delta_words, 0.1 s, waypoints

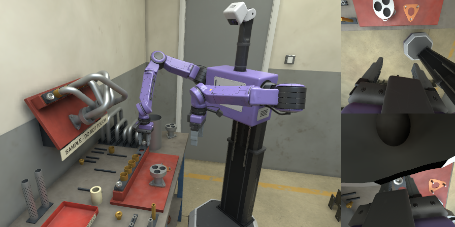R -137 629 1155, -1 100 0, 97 1 -25, 38. L 129 472 913, 0 100 0, 38 0 92, 81. Base. Camera 1523, 1 36 93, 100 -2 0

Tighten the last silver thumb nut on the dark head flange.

R right 0 ccw 3 close 24 L right 0 tipaway 0 B500500500
